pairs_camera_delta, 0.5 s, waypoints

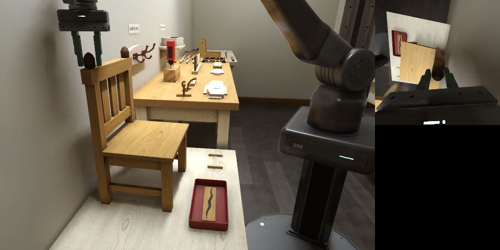R -252 -164 662, -1 93 37, -99 5 -14, 34. Base. Camera 531, 1 -93 -37

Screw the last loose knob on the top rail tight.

position x=+0 y=+0 z=+1 rotation rx=+0.7 ry=-60.0 rz=-23.7 | base forward=+0 left=+0 turn_left=+0.0
